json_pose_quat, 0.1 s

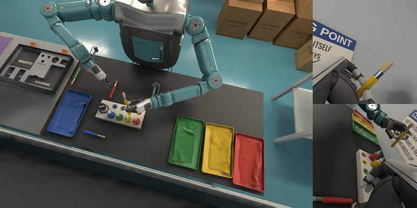R 387 -210 133, 0 1 -100, 53 85 1, 34, tips 15 22 124, 21 71 126, 4 72 126. L 535 -14 224, 8 -96 -27, -86 7 -51, 4, tips 18 -33 106, 19 -59 107, 6 -44 65. Base. Camera 803 213 1003, -38 -8 -92, -25 97 2
{"right": {"position": [0.387, -0.210, 0.133], "rotation": [0.001, 0.276, 0.961, 0.003], "gripper": 0.034, "thumb": [0.015, 0.022, 0.124], "index": [0.021, 0.071, 0.126], "middle": [0.004, 0.072, 0.126]}, "left": {"position": [0.535, -0.014, 0.224], "rotation": [0.269, 0.414, -0.682, 0.540], "gripper": 0.004, "thumb": [0.018, -0.033, 0.106], "index": [0.019, -0.059, 0.107], "middle": [0.006, -0.044, 0.065]}, "base": [0.000, 0.000, 0.000]}

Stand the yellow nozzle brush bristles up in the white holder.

{"right": {"position": [0.386, -0.210, 0.132], "gripper": 0.035, "thumb": [0.015, 0.023, 0.125]}, "left": {"position": [0.525, -0.021, 0.222], "rotation": [0.290, 0.427, -0.635, 0.575], "gripper": 0.000, "thumb": [0.018, -0.034, 0.105], "index": [0.019, -0.057, 0.106]}}
